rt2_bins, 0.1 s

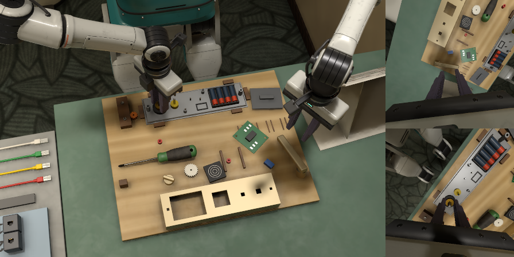R 350 -72 845, 0 0 -100, 87 50 0, 25. L 544 230 949, 0 0 -100, -83 -56 0, 34. Base. Camera 957 -140 1904, -43 12 -89, 21 98 3

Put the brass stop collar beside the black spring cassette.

0 128 128 129 128 128 128 186 128 128 128 128 128 128 187 128 128 128
